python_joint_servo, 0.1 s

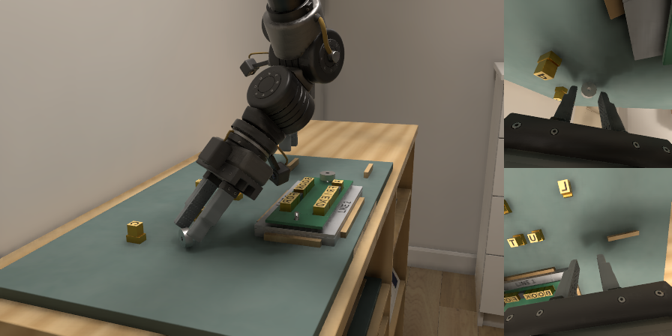R joints 109 12 -125 104 -56 11 -5, 506 -124 87, 0 0 -100, 8 -100 0, 31. L joints 104 -12 -143 105 -75 -10 79, 519 194 44, 40 55 -73, -81 59 0, 36. Torso joints 741. Base. Camera 165 732 307, 42 -86 -28, -90 -43 -3
right.servo_j([1.908, 0.210, -2.190, 1.809, -0.972, 0.196, -0.091])
right.gripper.move(0.031)
left.servo_j([1.808, -0.214, -2.493, 1.839, -1.313, -0.169, 1.376])
left.gripper.move(0.036)
torso.move(0.741)
base.move(0.000, 0.000, 0.000)

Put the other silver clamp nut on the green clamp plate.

left.servo_j([1.784, -0.219, -2.503, 1.820, -1.310, -0.181, 1.376])
